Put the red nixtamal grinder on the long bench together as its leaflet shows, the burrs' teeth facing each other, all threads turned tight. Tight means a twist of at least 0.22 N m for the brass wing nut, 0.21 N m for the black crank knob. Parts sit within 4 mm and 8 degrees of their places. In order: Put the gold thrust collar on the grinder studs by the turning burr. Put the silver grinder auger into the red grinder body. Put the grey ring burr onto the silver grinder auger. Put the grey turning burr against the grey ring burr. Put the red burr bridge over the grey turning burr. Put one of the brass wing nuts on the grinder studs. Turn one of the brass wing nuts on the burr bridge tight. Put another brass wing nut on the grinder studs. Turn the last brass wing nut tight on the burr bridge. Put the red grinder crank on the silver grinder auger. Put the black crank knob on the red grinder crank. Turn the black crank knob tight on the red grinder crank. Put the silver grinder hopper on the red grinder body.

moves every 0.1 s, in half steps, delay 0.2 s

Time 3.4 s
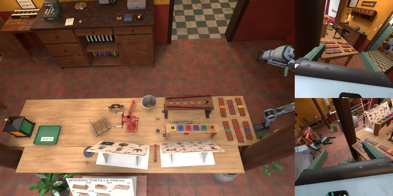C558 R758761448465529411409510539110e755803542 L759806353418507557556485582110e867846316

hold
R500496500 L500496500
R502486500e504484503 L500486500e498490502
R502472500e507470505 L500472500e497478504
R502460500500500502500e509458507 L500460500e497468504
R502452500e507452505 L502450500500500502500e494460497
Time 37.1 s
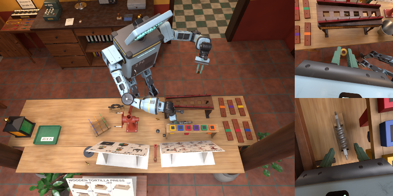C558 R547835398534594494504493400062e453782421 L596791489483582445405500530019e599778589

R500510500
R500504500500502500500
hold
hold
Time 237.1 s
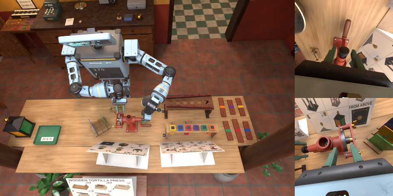C558 R435804404500582442400500500040e358761430 L481818396469595494501494400046e532766468

R507538550536500461500 L505472574
R509552546537500459497 L501492577
R510558544537500459500 L499500562
R510556542537500459500 L500502540
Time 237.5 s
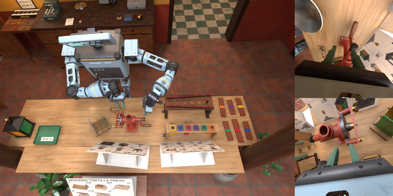C558 R436807415521589460403524502030e351767429 L483810409469595494501494400046e537761477

R508548538532498462500 L499500518
R505542531527498468500 L499500506
R505530523522500477500
R504518515514500486500
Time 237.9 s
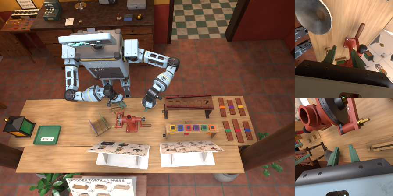C558 R438818423547587483413549511030e339784433 L483810417469595494500494400046e540759485

hold
R500502502
hold
hold
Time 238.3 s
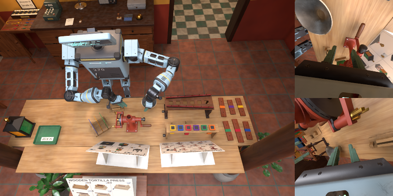C558 R439822426554583490418555516030e334791436 L483810417469595494500494400046e540759485

B500500504
B500500517
B500500535
B500500550
B500500560
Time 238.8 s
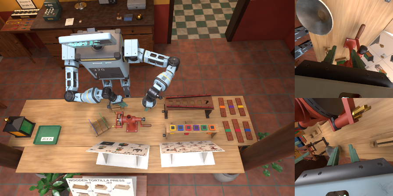C558 R441822427554583491418555514030e335791435 L485810418469595494502494400046e541759488

B500500565
B500500563
R500500500 B500500556
B500500542
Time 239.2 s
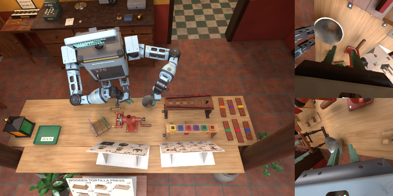C558 R455822435555583500417555500030e350791425 L500810434471595488519494402046e544759513

B500500525
hold
hold
hold
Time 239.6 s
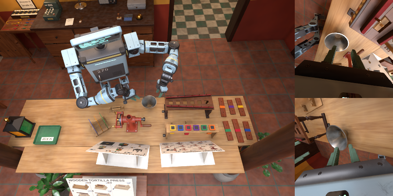C558 R466822444555583507417555489030e363791420 L511810449473595485532494405046e543759532

hold
hold
R508522499
R514544500
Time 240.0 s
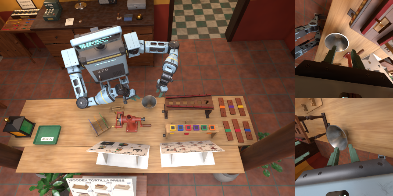C558 R466822444555583507417555489030e363791420 L510810449473595485532494405046e543759532

R516546500
R512532502
R506518501
R502510500500502500500
